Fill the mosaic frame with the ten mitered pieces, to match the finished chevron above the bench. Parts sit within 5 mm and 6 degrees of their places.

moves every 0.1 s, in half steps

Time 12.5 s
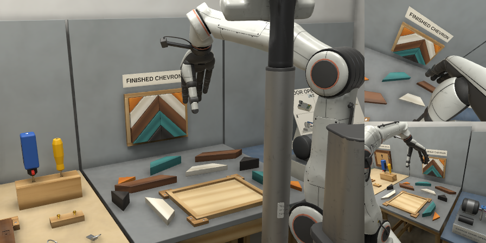C514 R506563563500600499490501599136t521485675i530648677m506649678r482650673l460647646e580526456

R502498500
hold
Ri501500500m501500500r500485502l500497502
Ri503500500m502500500r501441491l502469509
Ri503500500m503500500r502417458l509424494
Rr503431425l510414454
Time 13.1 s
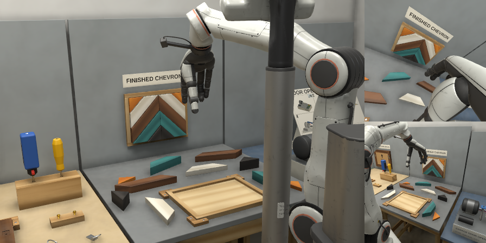C514 R506562563500600499490501599136t521485675i533648677m508649678r484572646l466587649e580526456

Rr502469435l506447436
Rl501487452
Rr501500492l499502479
Ri501498501r501500497l501501492
R494506500500496500500t500506501i501491501m500494500
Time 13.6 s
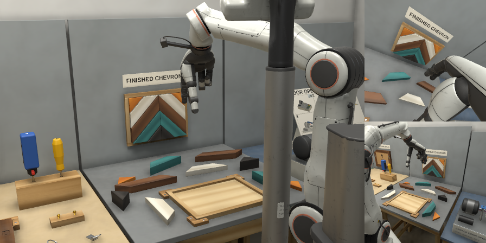C514 R506563563500600499489501599136t521484675i534647678m509649678r486557595l469555586e580526456

R482518500500492500500t500511502i500486501m500488500l501500498
R464534503500486500500t500512501i500488500m500488500
R446546505500480500500t500512500i500490499m500488500
R430558507500472502500t500510500i500489500m500488500
R418570507500468502500t500511500i500488500m500488500
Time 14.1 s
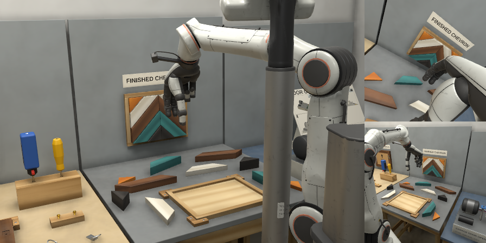C514 R492575564501600499470502595103t521503677i533626678m509629678r486557594l470555585e577526460

R410580507500466502500t500512500i500487500m500488500
R408582509502464502500t500510500i500488500m500488500
R410584509502464504500t500510500i500488500m500488500
R412586507500464504500t500510500i500488500m500488500
R414586507500466504500t500510500i500488500m500488500
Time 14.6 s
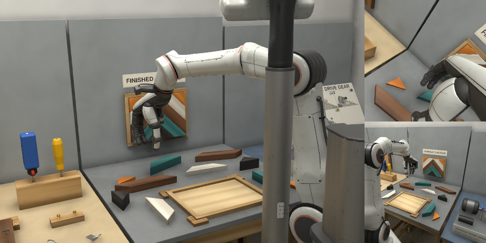C514 R467598567502600498440503580066t521520677i534606678m509609678r486557594l470555585e565528471

R414586509502468504500t500510500i500495500m500488500
R424578507502470504500t500510500i500495500m500495500
R438568505500476504500t500510500m500495500
R458554503500484506500t500505499i500494499m500496499r500501499l501500498
R478542502502492506500t500501500i500499500m500498500r500501500l501500500
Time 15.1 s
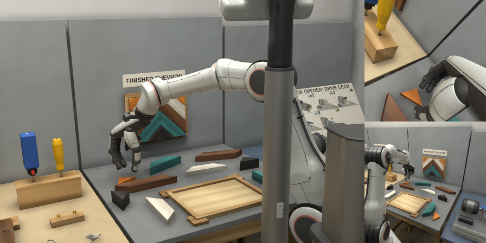C514 R450617569502600499424502565043t522533676i534597678m509598678r486557593l470555584e552533483

R494524500502496504500t500503500i500498500m500498500
R500508498t501513497i499495499m500495498r499500497l500501498
Rt500501500i500501500m501500500r499500500l500501500
Rm500502501r500500501l500500501
hold
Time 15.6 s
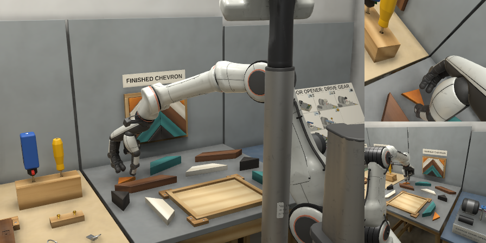C514 R449620569500600500423500564041t522535676i533598678m509598678r486557593l470556585e552533483

hold
hold
R504496498
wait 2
R500498498
R494504498
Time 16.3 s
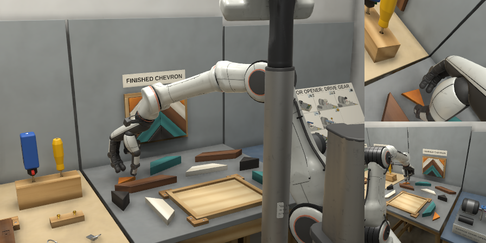C514 R449620569500600500423500564043t521534677i534598678m509598678r486557594l470555585e552533483

R486510498
R484518500
R488522500
R496524500
R500522500
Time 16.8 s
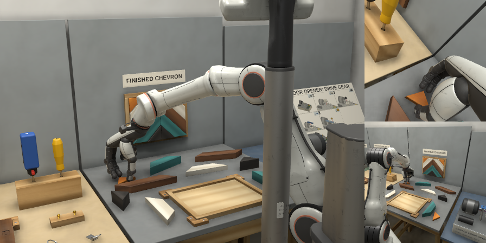C514 R446626569501600499423501564043t521534677i534598678m509598678r486557594l470555585e549535485

R502518500
R502514498
R504508498498500500500
hold
hold
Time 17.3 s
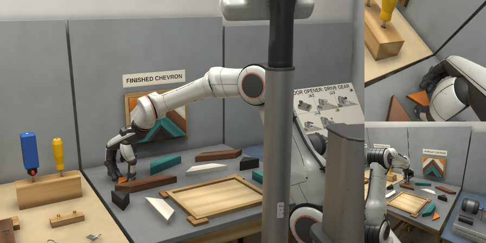C514 R446627569500600499423501564043t521534676i534598678m509598678r486557594l470555585e548535486

Rt500503500i500498500m500497500
Rt500505500i500496500m500495500
hold
R502508498t500505500i500496500m500495500
Rt500506500i500496500m500495500
Ri500496500m500495500
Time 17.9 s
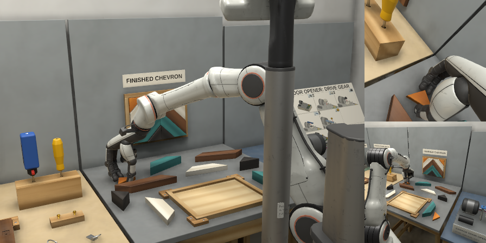C514 R446627569501600498423502564035t521536677i534593678m509591678r486557594l470555585e548535486

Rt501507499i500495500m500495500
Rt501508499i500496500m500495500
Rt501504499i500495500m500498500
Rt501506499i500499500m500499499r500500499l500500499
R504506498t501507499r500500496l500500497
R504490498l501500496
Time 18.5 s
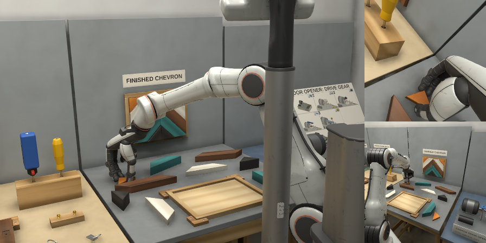C514 R446627569501600499423501564030t521537677i534589678m509587678r486557592l470556584e548535486

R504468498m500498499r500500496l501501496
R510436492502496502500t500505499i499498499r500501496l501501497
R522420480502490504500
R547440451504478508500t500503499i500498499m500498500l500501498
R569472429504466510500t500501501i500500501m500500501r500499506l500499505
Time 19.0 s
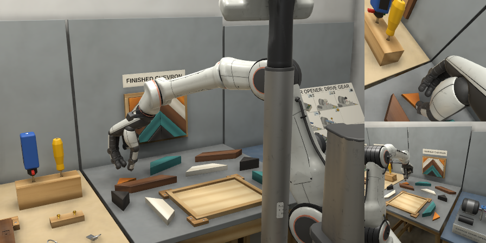C514 R451614564497600501418497557022t522544676i533588677m509585677r486558587l470557579e557531479

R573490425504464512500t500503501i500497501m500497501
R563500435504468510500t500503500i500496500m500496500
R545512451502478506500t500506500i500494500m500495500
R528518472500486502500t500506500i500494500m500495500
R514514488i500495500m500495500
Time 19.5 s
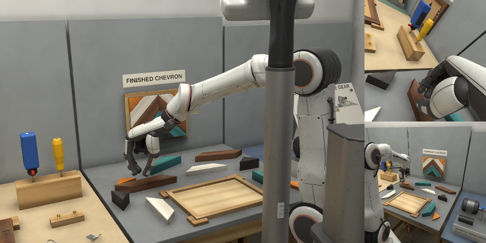C514 R464614549488599504407488534010t522550677i533582678m509580678r486557593l470556584e571527466

R506504496498498500500t499505500i500494500m500495500
Rt499506500i500494500m500495500
Rt500506500i500494500
R502498500t500499500i500503500m500505500
R496498508500506498500t500491500i501514501m500512500
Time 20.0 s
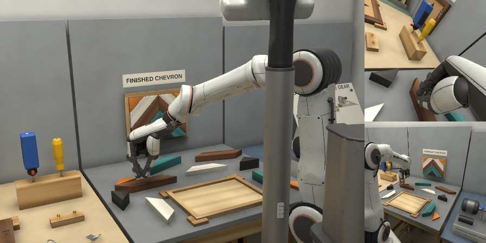C514 R465615549488599504407488534000t521557677i533575678m509575678r486557593l470556584e571527466

R488500516498514498500t500485500i500516500m500517500
R480502524496522496500t500483500i500517500m500517500
R475502532494530494500t500486500i500512499m500513500
R467502543496536492500
R463504549496538492500
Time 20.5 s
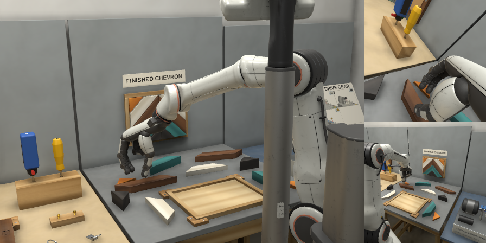C514 R459616556495600501417495555041t521536677i534597678m509598678r486557593l470556584e564528472

R465508547498534494500
R467510545500528494500
R473510534500520496500
R480510526502512498500
R492506512502504498500
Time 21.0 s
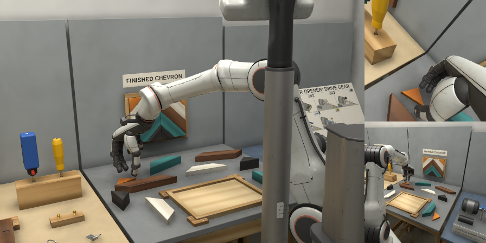C514 R451619567500600498432501573043t521534677i534598678m509598678r486557593l470556584e553532481

hold
hold
R502496498502500502500
hold
hold
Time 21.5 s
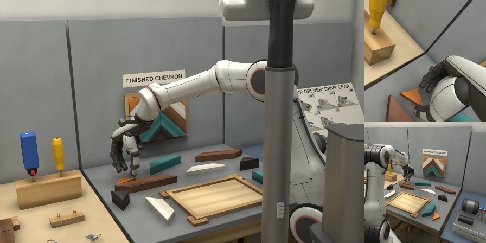C514 R450619568500600499432501573043t521534677i534598678m509598678r486557593l470556584e552532481

R494506498
R484512498
R482518496
R488522498500500500500
R496524498
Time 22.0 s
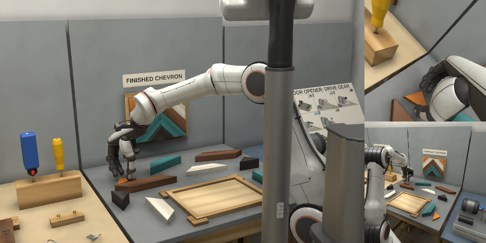C514 R447624567501600499432501573043t521534677i534598678m509598678r486557593l470556584e549534483

R500520498
R502516498
R502514500
hold
R504506498
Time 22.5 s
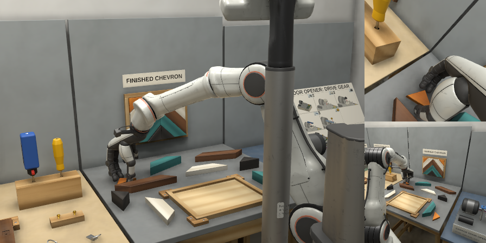C514 R446627567500600499432501573042t521535677i534598678m509598678r486557593l470556584e548534483

Rt500500499
hold
Rt500504500i500497500m500497500
Ri500495500m500495500
hold
R502506500t500506500i500495500m500495500
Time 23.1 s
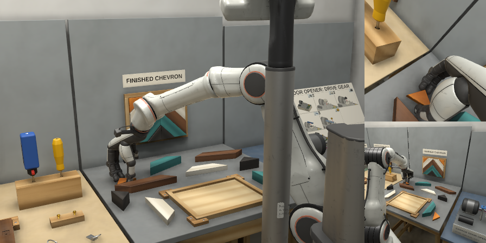C514 R446627567500600499432501573037t521536677i534593678m509593678r486557593l470556584e549534483

Ri500495500m500495500
Rt501507499i500495500m500495500
Rt501508499i500495500m500495500
Rt501503499i500495500m500495500
Rt501506499i499499499m500499499l500500499
Rr499501497l500501497
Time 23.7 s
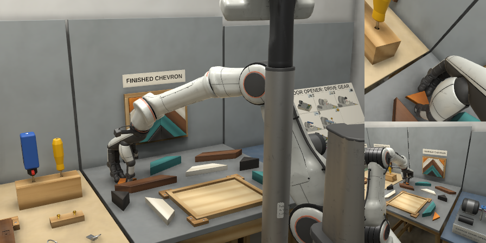C514 R446627567500600499432501573029t521537677i534588678m509587678r486557593l470556584e549534483

R502504498r499500496l501500496
R502486500r500500496l501501496
R504464498r500501496
R514436490502492502500
R526426478502484504500
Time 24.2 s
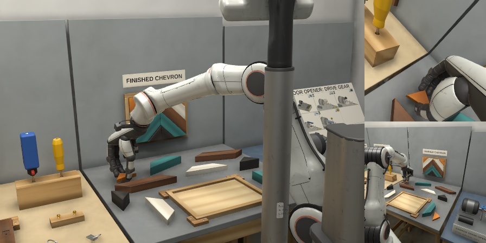C514 R447621566500600499430501572029t521539677i534590678m508589678r486558587l470557579e551533481

R539446463504474508500
R551476451504464508500t500504499i500497500r500500499l500500499
R557492445504460508500
R559498445504460508500
R553504449502464508500
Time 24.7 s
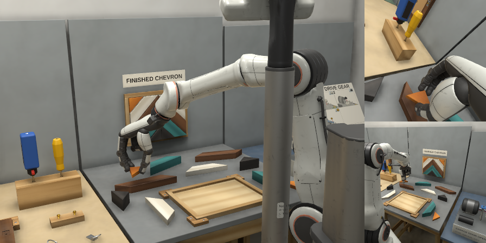C514 R460613554492600504411491545029t521539677i534589678m508589678r486558586l470557578e567527470

R535512465500476506500
R522516480500486504500
R512512490
R504502498498498500500
hold
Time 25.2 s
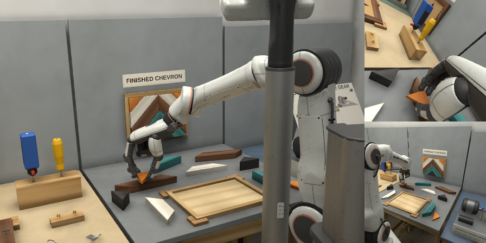C514 R465616549488599504407487534029t521539677i534589678m508589678r486558586l470557578e571527466

hold
hold
hold
B497495500
B491484500
R506496498500500500500 B484470500
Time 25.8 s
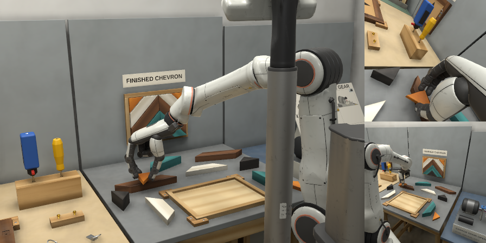C514 R467616548489599503406488533029t521539677i534589678m508589678r486558586l470557578e574527465

B478460500
B474454501
B474454501
B477459500
B483469500
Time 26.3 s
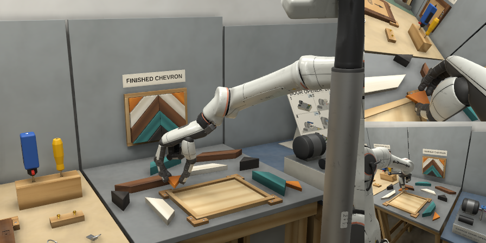C514 R493615537488599503407488533029t521539677i534589678m508589678r486558586l470557578e598527455

B490482500
hold
hold
hold
hold
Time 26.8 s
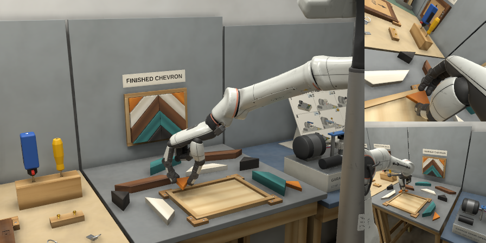C514 R497616535488599503407488533029t521539677i534589678m508589678r486558586l470557578e603527453

hold
R500514500
R498530500498502500500
R498538500
R498532500
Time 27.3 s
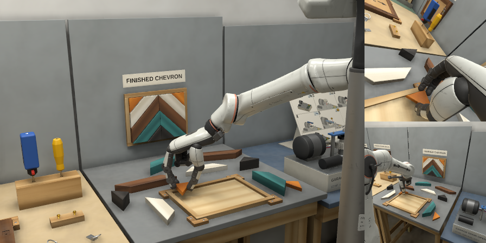C514 R496621535489599502407489534029t521539677i534589678m508589678r486558586l470557578e601527455

R496518502502500502500
R494508504
R494502504
R498502502
hold
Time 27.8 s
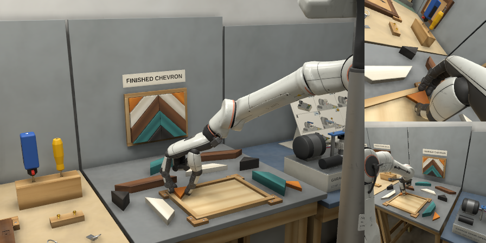C514 R495624536488599503407488534029t521539677i534589678m508589678r486558586l470557578e600527456

hold
Rt500502500i500499500m500499500
Rt500501500i499500500m500500501
Rt500499500i500501500m500501500
Rt500499500i500502500m500502500
Rt500498500i500503500m500504500
